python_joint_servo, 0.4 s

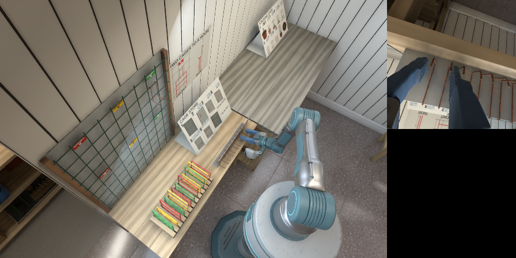R joints 69 94 82 -72 -57 5, 411 -438 36, 85 1 -53, -1 100 1, 50. Torso joints 419. Base. Camera 263 392 1467, 27 -42 -87, -82 -57 2
arm.servo_j([1.204, 1.635, 1.436, -1.255, -0.994, 0.086])
arm.gripper.move(0.050)
torso.move(0.419)
base.move(0.000, 0.000, 0.000)

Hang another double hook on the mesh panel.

arm.servo_j([1.187, 1.677, 1.367, -1.252, -0.983, 0.119])
arm.gripper.move(0.010)
